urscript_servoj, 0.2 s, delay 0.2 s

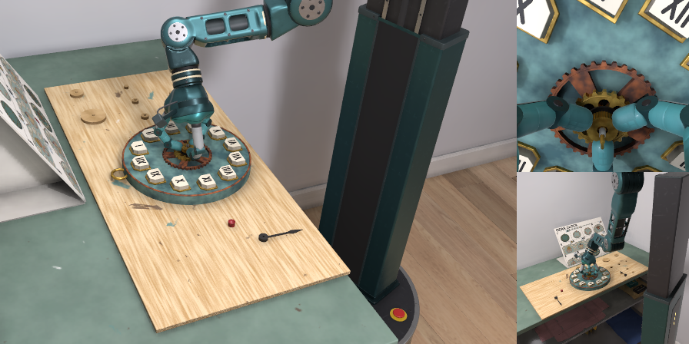R joints 33 17 64 38 -91 74, 426 -142 42, 0 0 -100, -33 -94 0, 20, tips 0 -19 135, 16 9 135, -16 9 135. Torso joints 834. Base. Camera 1219 749 889, -61 -53 -60, -70 71 9
servoj([0.5707, 0.2896, 1.1168, 0.6717, -1.5917, 1.2861])
rq_move(221)
set_thumb([0.000, -0.019, 0.135])
set_index([0.016, 0.009, 0.135])
set_middle([-0.016, 0.009, 0.135])
set_torso([0.834])
set_base([0.000, 0.000, 0.0000])

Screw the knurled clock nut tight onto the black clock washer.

servoj([0.5328, 0.0940, 1.3902, 0.6014, -1.0819, 2.0719])
rq_move(246)
set_thumb([0.000, -0.011, 0.130])
set_index([0.007, 0.002, 0.128])
set_middle([-0.006, 0.001, 0.127])
set_base([0.000, 0.000, -0.0002])
